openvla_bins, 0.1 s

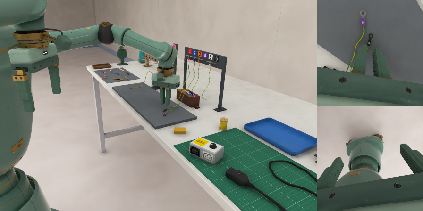R -278 -21 572, 0 92 38, -10 38 -92, 110. L 29 -16 1021, 0 92 39, -87 -19 46, 14. Base. Camera 416, 0 -92 -38

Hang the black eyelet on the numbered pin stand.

128 128 128 128 128 128 255 128 132 129 128 128 128 31 128 128 128
